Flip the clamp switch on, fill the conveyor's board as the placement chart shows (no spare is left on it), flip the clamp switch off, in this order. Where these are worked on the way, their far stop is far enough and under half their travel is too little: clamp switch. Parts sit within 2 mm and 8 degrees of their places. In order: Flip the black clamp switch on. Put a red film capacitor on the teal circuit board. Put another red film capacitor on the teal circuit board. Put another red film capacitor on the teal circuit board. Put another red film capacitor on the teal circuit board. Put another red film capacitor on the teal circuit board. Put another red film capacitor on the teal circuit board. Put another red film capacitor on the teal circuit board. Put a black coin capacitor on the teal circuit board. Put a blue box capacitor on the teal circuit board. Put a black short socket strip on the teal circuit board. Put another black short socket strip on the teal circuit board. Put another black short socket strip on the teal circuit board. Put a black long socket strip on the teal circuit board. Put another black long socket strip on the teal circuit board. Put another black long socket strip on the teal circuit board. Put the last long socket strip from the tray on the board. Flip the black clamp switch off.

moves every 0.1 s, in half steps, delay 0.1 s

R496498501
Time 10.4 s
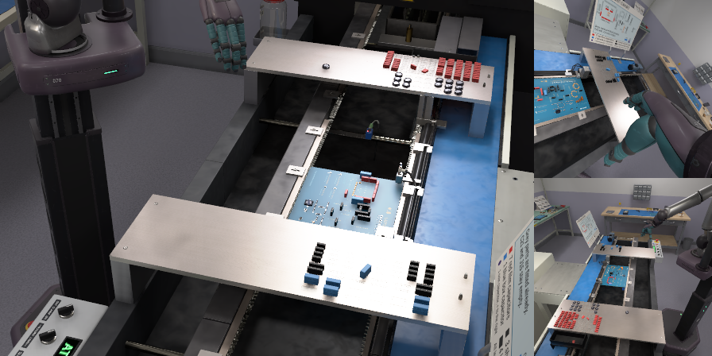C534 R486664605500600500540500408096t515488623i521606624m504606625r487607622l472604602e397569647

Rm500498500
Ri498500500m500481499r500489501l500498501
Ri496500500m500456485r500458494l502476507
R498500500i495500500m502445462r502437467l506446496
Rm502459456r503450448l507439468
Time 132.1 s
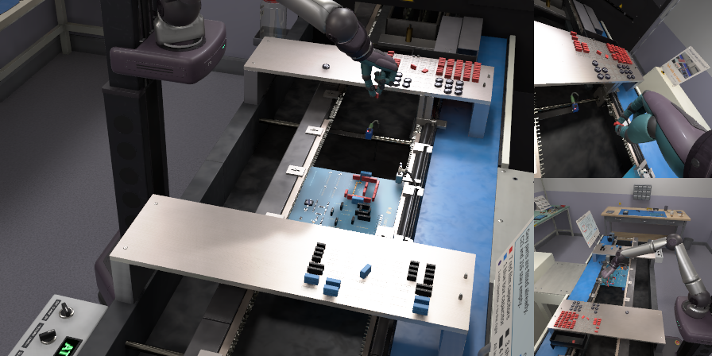C534 R572721670505600502592495540000t515539625i516555625m507544566r490541559l479540553e473634688

R464514410500546498500
R464520412500546498500
R464528412500546498500
R465534416500546498500
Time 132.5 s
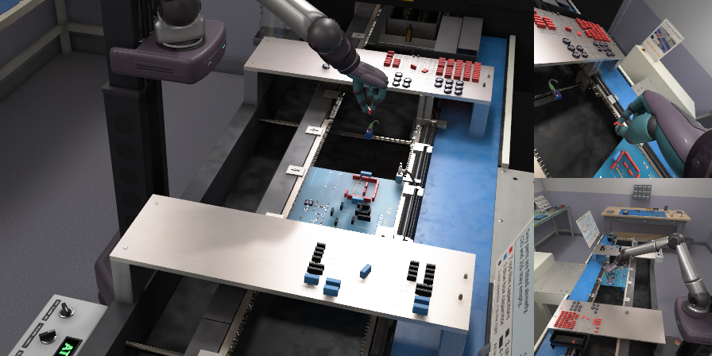C534 R567724654506600501599494513000t515539625i516555625m507544566r490541559l479540553e469633687

R465540418500546498500
R465544420498546500500
R467544420498546500500
R469548418498540498500
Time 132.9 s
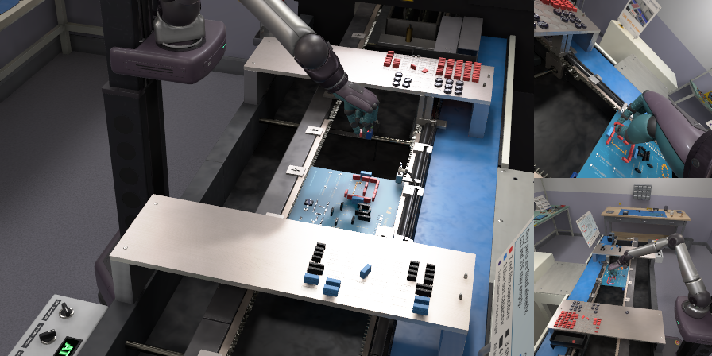C534 R561731639506600499599494485000t515539625i516555625m507544566r490541559l479540553e469635685

R466552412500530498500
R465560416500518498500
R471566430
R481566452
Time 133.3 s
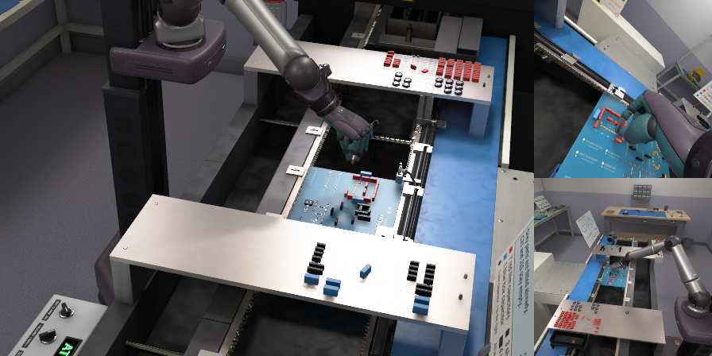C534 R556741624507600498595493469000t515539625i516555625m507544566r490541559l479540553e470641680

R488558476
R495540493498500500500
R498520500
hold
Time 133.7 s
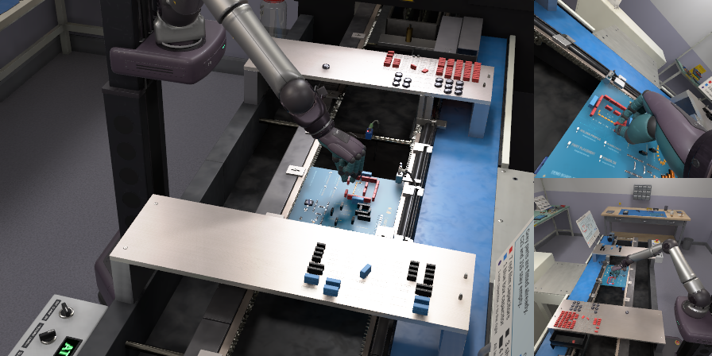C534 R554750619507600498595493468000t515539625i516555625m507544566r490541559l479540553e469649674

hold
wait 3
R499502504500504500500
R497508505500506500500
R497512505
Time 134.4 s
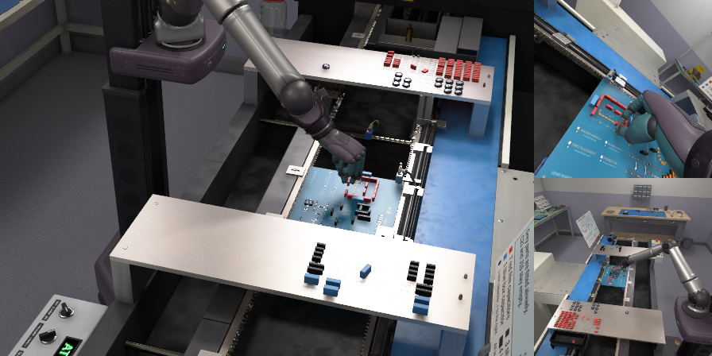C534 R554751620507600497594493468000t515539625i516555625m507544566r490541559l479540553e469649674

R499514504
R499514504
R499512504
hold
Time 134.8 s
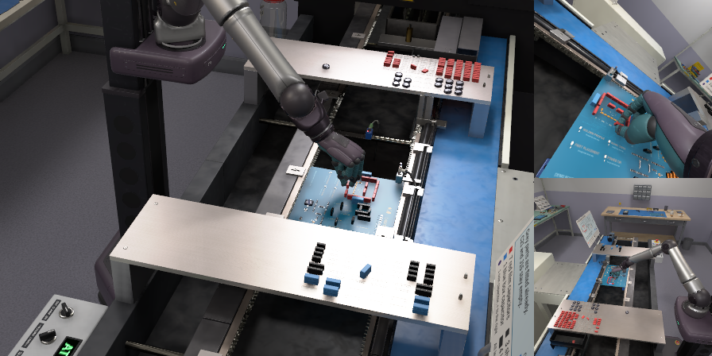C534 R554753620507600497594493466000t515539625i516555625m507544566r490541559l479540553e470650673

R498506502
hold
R498504500
R498500500
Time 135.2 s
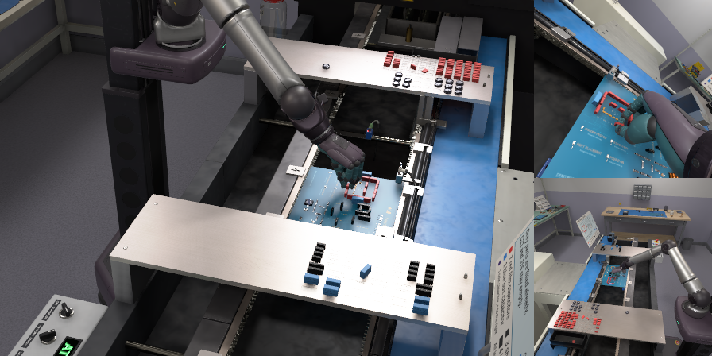C534 R554755620507600497594493466000t515539624i516556626m507544566r490541559l479540553e470651673

R498500500
R500500500
hold
R500500502
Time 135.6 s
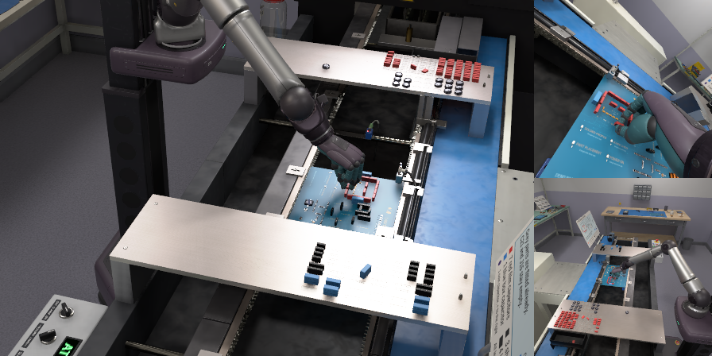C534 R554755620507600497594493466000t515539624i516556626m507544566r490541559l479540553e470651672

R501500504
R499500504
R497500505
hold
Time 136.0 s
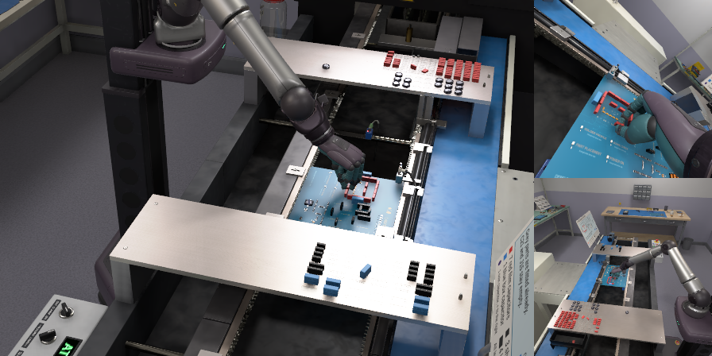C534 R554755620507600497594493466000t515539624i516556626m507544566r490541559l479540553e470652673

R496500503
R496500501
R498500498
hold
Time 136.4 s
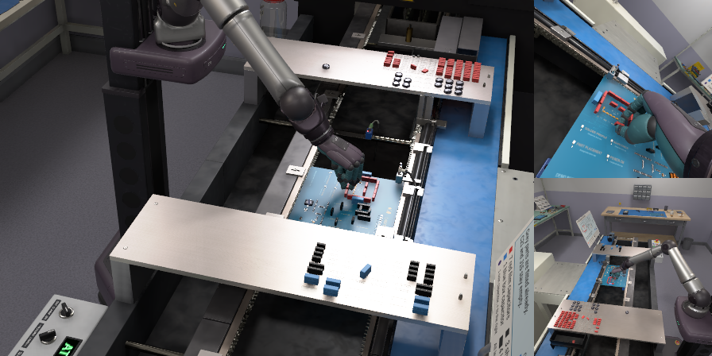C534 R554755620507600497594493466000t515539624i516556626m507544566r490541559l479540553e470651672

R500500500
R500500502
hold
R499502504
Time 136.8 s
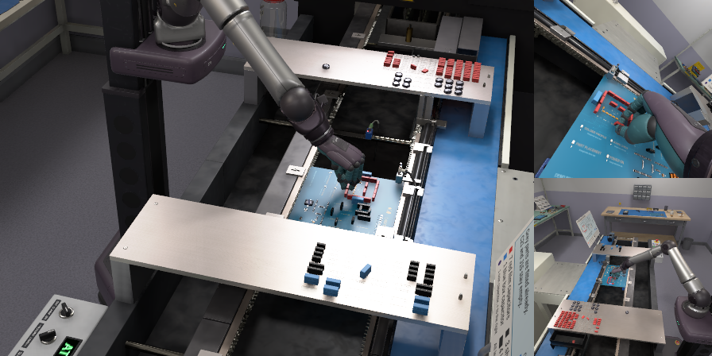C534 R554755620507600497594493466000t515539624i516556626m507544566r490541559l479540553e470652672

hold
hold
hold
hold
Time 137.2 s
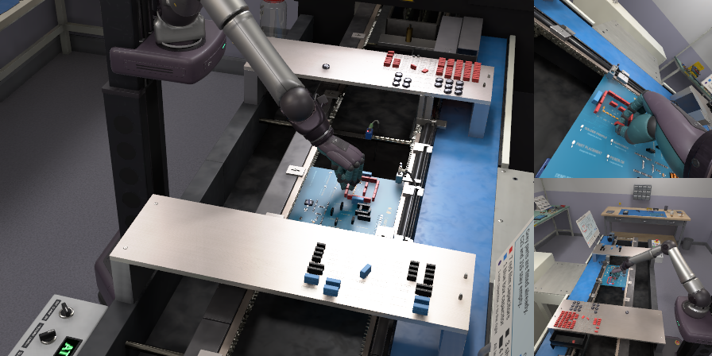C534 R554756620507600497594493466000t515539624i516556626m507544566r490541559l479540553e470652672

R498494502
R498488502t501505499i501494498
R498486502
R500486502
hold
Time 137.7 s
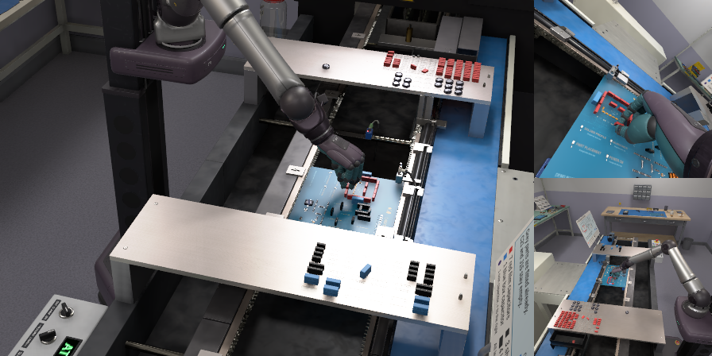C534 R554755620507600497594493466000t515539625i516555625m507544566r490541559l479540553e470651673

hold
hold
hold
R498502500510500498500
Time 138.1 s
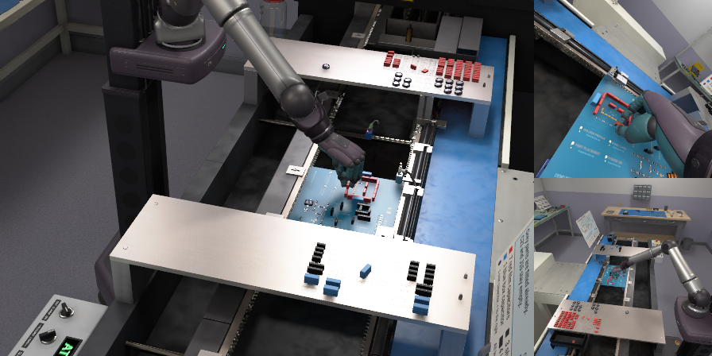C534 R554754620507600497594493466000t515539625i516555625m507544566r490541559l479540553e470650673

R498506500518500499500
R496508501
hold
R498502502502500500500
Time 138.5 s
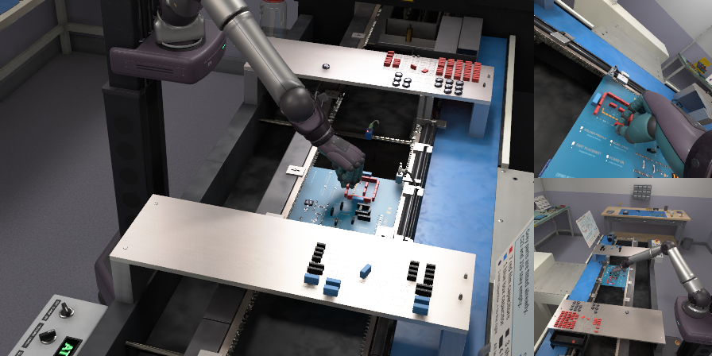C534 R554755620507600504594495465000t515539625i516555625m507544566r490541559l479540553e470653672

R500500500
R500502500
hold
R500500500
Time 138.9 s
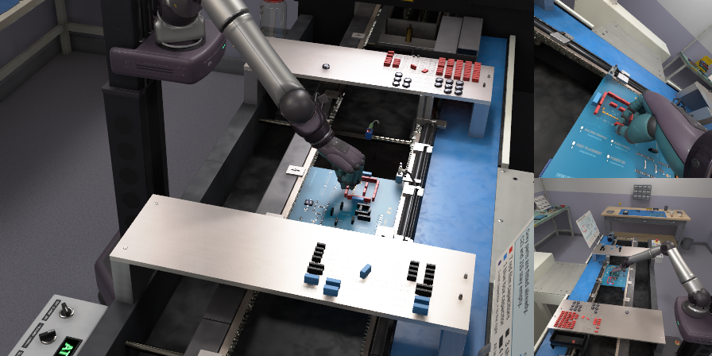C534 R554755620507600505594495465000t515539625i516555625m507544566r490541559l479540553e470653671

hold
R500500502
R499500504
hold
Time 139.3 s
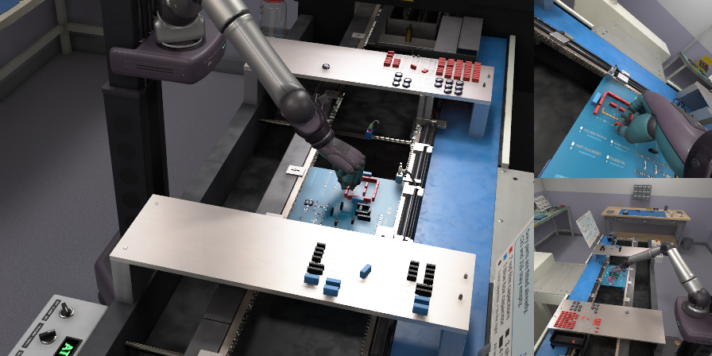C534 R554755620507600505594495465000t515539625i516555625m507544566r490541559l479540553e471654671

R497500505
hold
R494500503
R496500501
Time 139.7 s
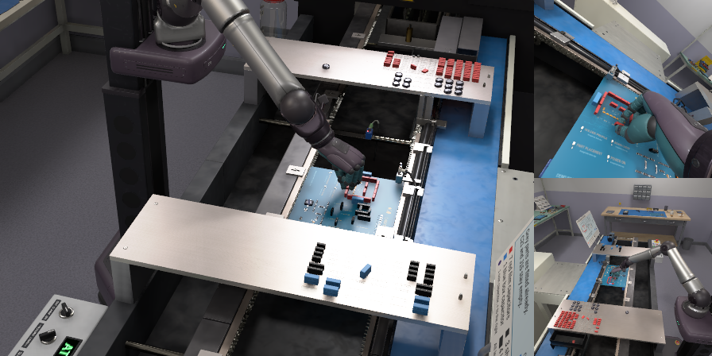C534 R554755620507600505594495465000t515539625i516555625m507544566r490541559l479540553e470653671

R498500498
hold
R500500500
hold
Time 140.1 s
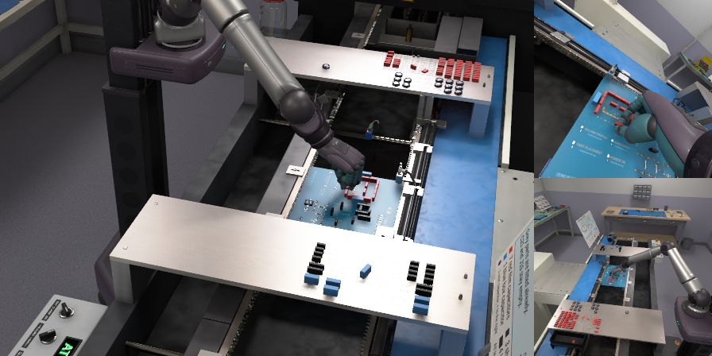C534 R554756620507600505594495466000t515539625i516555625m507544566r490541559l479540553e470654671

R498502502
R498502502
hold
hold
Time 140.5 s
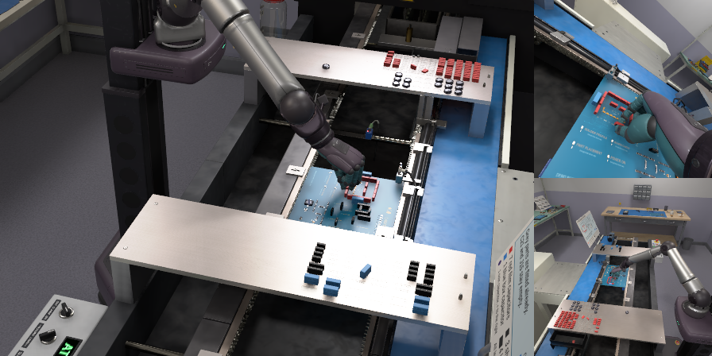C534 R554756620507600505594495465000t515539625i516555625m507544566r490541559l479540553e470654671

R498496502
R498490502
R498488502
R500486502
hold
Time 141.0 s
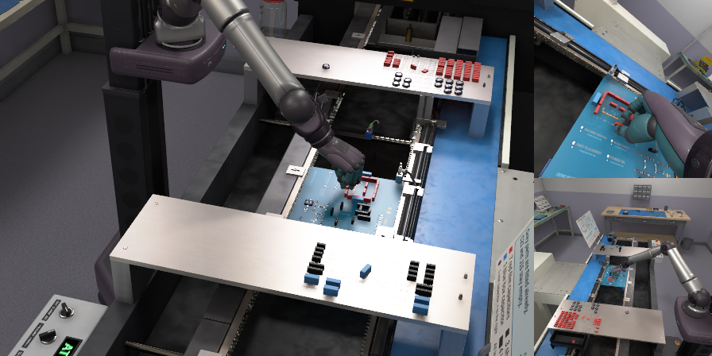C534 R554755620507600505594495465000t515538625i516555625m507544566r490541559l479540553e470653672

hold
hold
hold
R498502502503498506500
R500504502506498511500
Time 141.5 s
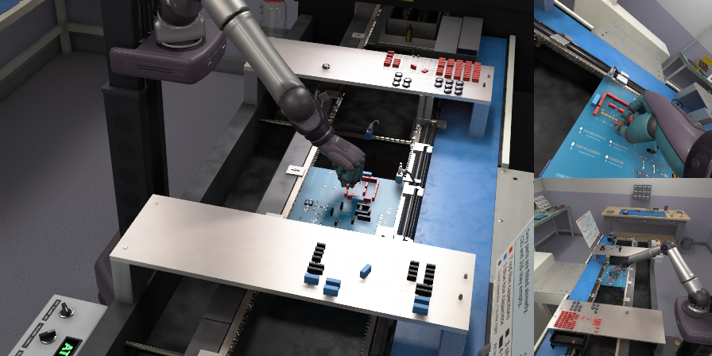C534 R554754620507600505594495465000t515538625i516555625m507544566r490541559l479540553e470652672

R500506502506498511500
R501504504
R498502502
hold
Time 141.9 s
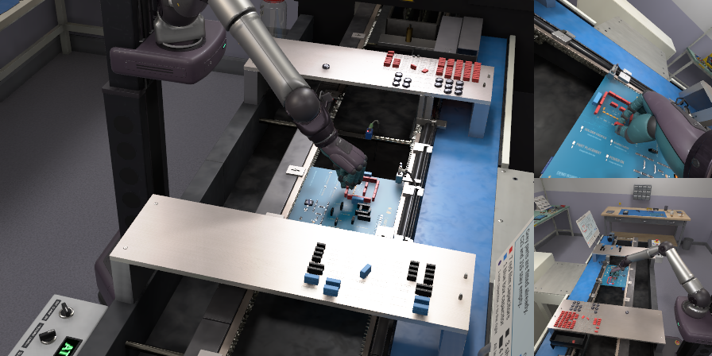C534 R554755620501600508594502466000t515538625i516555625m507544566r490541559l479540553e474653673

R498500500
R500502500
hold
R500500500
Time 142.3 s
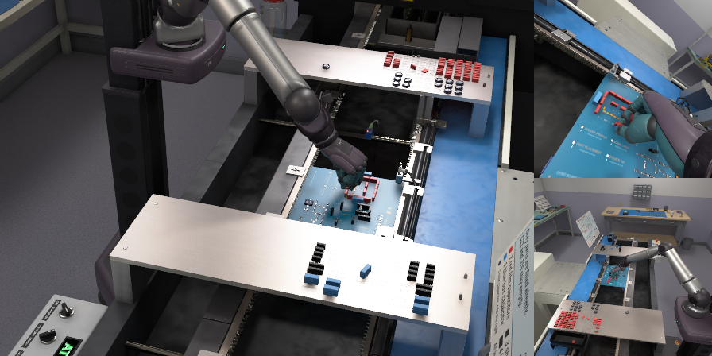C534 R554756620501600508594502466000t515538625i516555625m507544566r490541559l479540553e475654673

R500498502
R501498504
R499498504
R497498505
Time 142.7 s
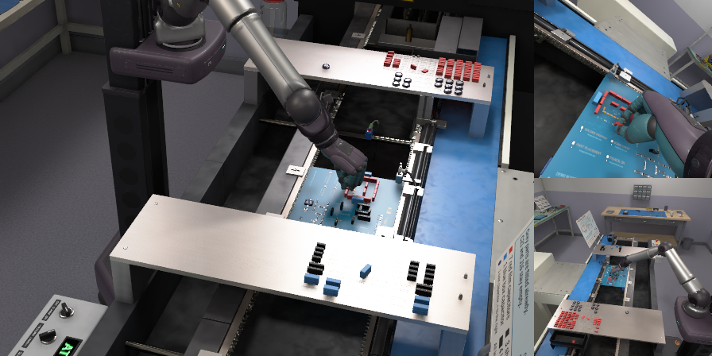C534 R554756620501600508594502466000t515538625i516555625m507544566r490541559l479540553e475654673

R494498503
hold
R496498501
R498498498
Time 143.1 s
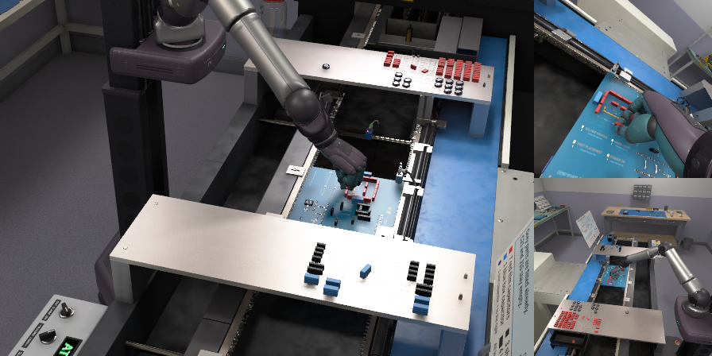C534 R554756620501600508594502466000t515538625i516555625m507544566r490541559l479540553e474654673

R500498500
hold
R500500502
R498500502t501507497
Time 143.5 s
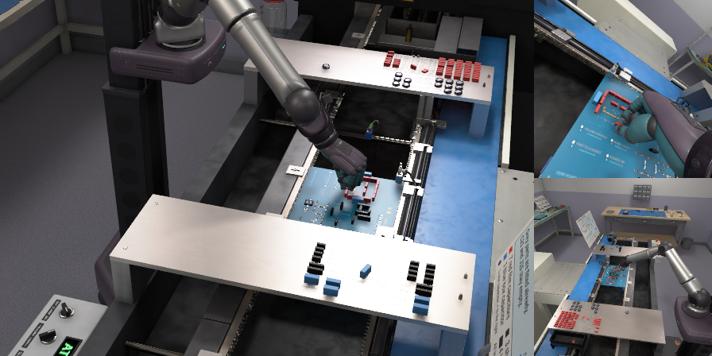C534 R554756620501600508594502466000t515538625i516555625m507544566r490541559l479540553e475654673

hold
hold
hold
Rt501505499i501496499
Rt500502500i500499500
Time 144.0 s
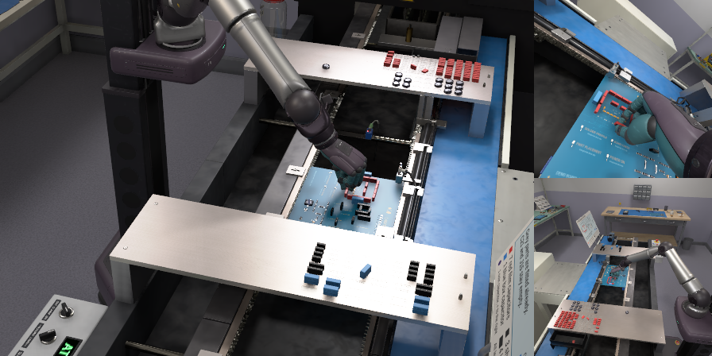C534 R554756620501600508594502466000t515539624i516555625m507544566r490541559l479540553e475654673

Rt500499500i500501500
Rt500497500i499503500
Rt500495500i499505500
hold
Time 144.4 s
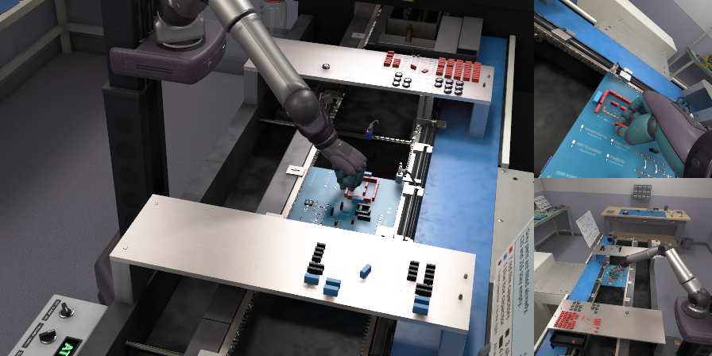C534 R554756620501600508594502466000t515536625i516557626m507544566r490541559l479540553e474654673

Rt500497500i500503500m500500502r500500502l500500502
Rm500499503r500499503
Ri500502500m500499503r500500502
Rm500500502r500500502l500500501
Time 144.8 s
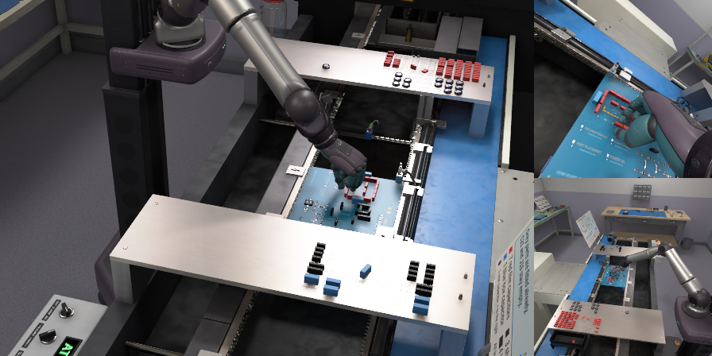C534 R554756620501600508594502466004t515533625i516560625m507543569r490541562l478540555e474654673

Ri499502500r500500501l500499501
Ri499501500
hold
R498494502
R498484502
R499466504m500500501r500500501l501500501
R502446510t500499500m500500502r500500502l501500502e504466524
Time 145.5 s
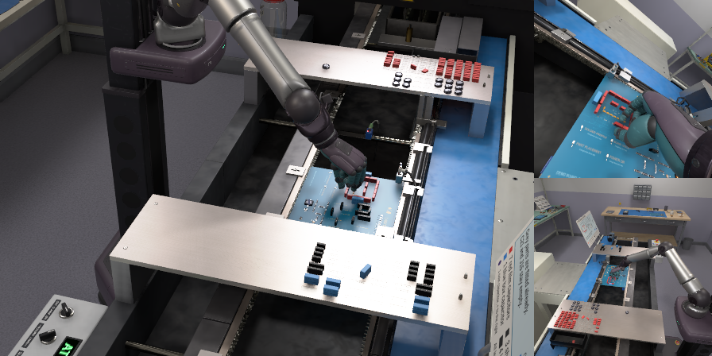C534 R554755620501600508594502466005t515533625i515562625m507543570r490541563l478539556e474654673

R509428535500502500500e506444542
R518418564500506500500m500500502r500500502l500500502e509426559
R526418589498520500500m500500502e519410584
R528424603498534500500e533404608
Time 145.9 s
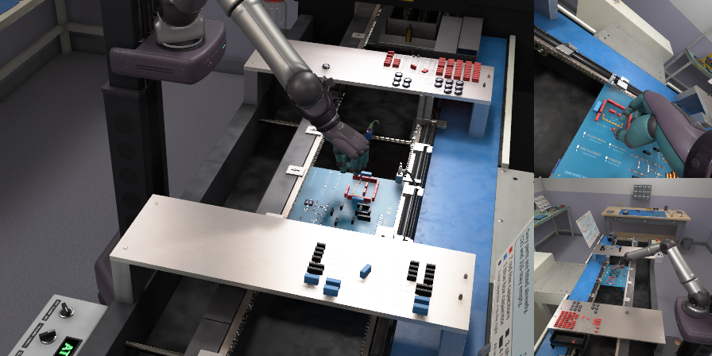C534 R555745624501600508594501465005t515532625i515562625m507543572r490541565l479539558e475645679

R531430609498544500500m499500502e549408632
R531432611498548500500
R531434611496548501500
R533436612496548501500e554450668
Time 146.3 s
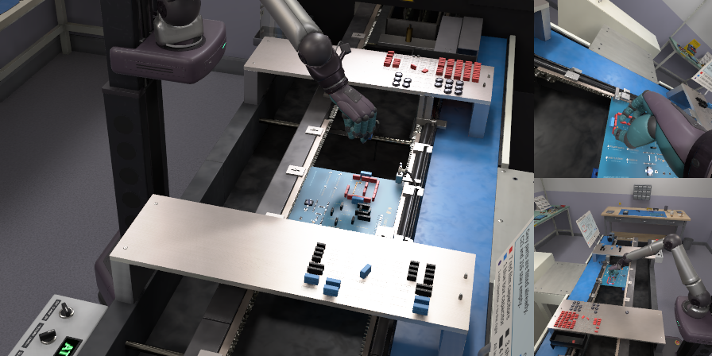C534 R561733642503600507583501445005t515532625i515562625m506543574r490541566l479539559e482629700

R534444616496548501500e548468665
R534456618498548500500e543484659
R537470622496550503500e542498651
R537482624496550503500e541512646
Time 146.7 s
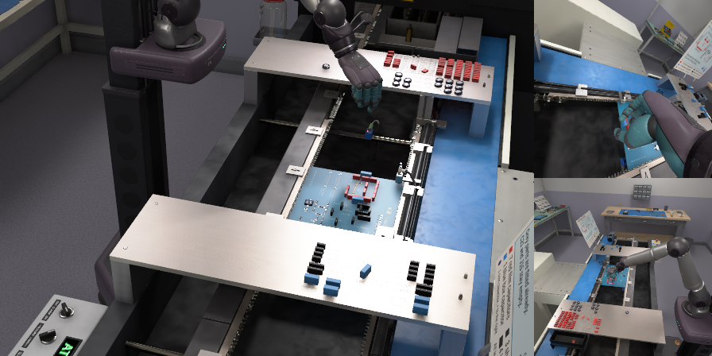C534 R566723662505600504564500423005t515532625i515562625m506543574r490541566l479539559e490622728

R539490623496550503500
R537494624496548503500
R540496625497548505500
R538498626497548505500
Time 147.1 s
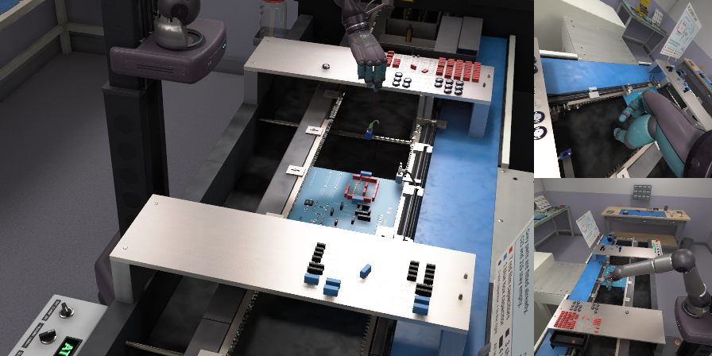C534 R573721683505600502539500408005t515532625i515562625m506543575r490541566l479539559e496625753

R538500626497548505500
R538500626497548505500
R538502626499548504500
R538502626499550504500
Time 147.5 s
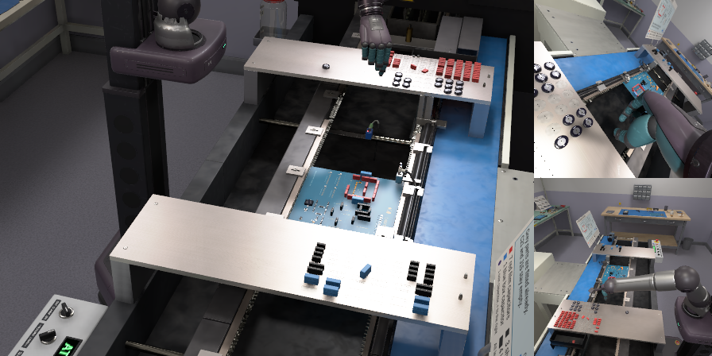C534 R580721705503600499511498401005t515532625i515562625m506543575r490541566l479539559e500633771

R538502626501548504500
R538500626501546504500
R538500626501534504500
R538502626500520502500
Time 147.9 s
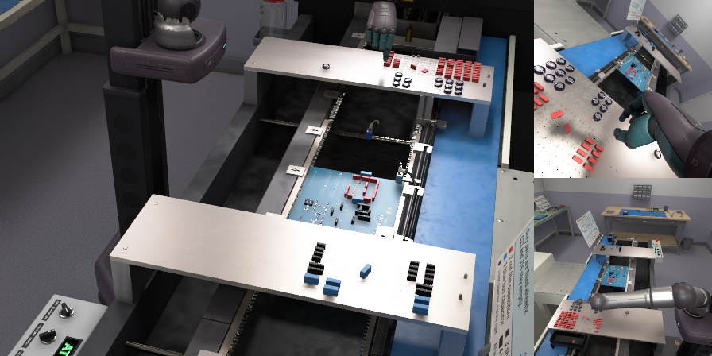C534 R586720727501600497482497402005t515532625i515562625m506543575r490541566l479539559e506644780

R534506618
R528510605
R519518574
R511524543
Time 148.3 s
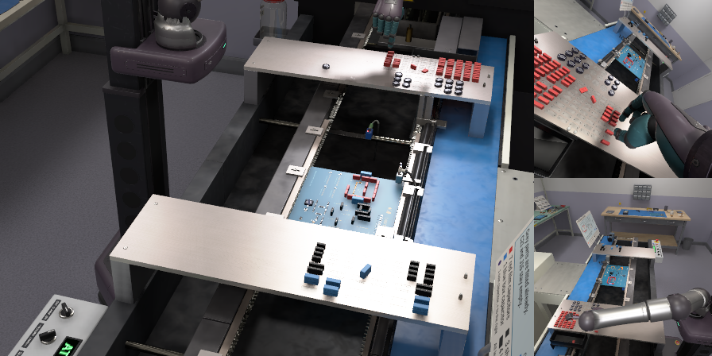C534 R593721748500600497473497404005t515532625i515562625m506543575r490541566l479539559e511653784

R505520517
R501510504502502500500
hold
hold
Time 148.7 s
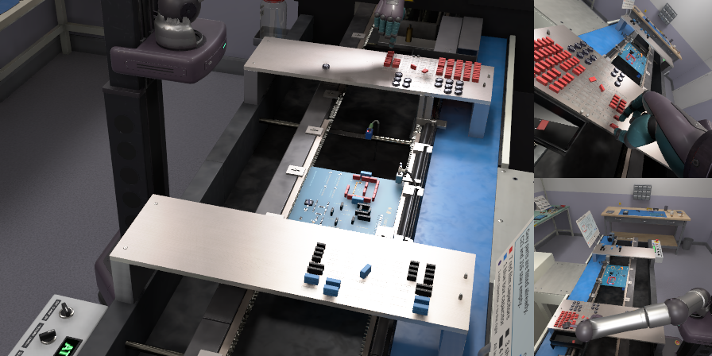C534 R595725754500600497473497404005t515532625i515562625m506543575r490541566l479539559e512657785

R498498498500500500500
hold
Rt500501500i500499500
Rt501507498i501494498m500500499
Rt500502500i500497500m500501500
Rt501507498i501494498m500500499r500500499
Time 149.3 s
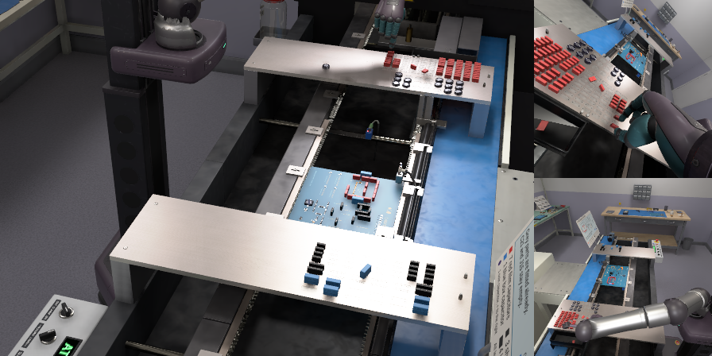C534 R595725754499600497472497404003t515534624i516560625m506543574r490541566l479539559e513658785

Rt501513496i502488496m500500497r500500497l500500497
Rt500502500i500498500m501500500r500499500l500499500
R496500499500498500500t500504499i501496499m500500498r500500499l500500499
R496508499500494500500t499493502i499506502m500500502r499500502l500500502
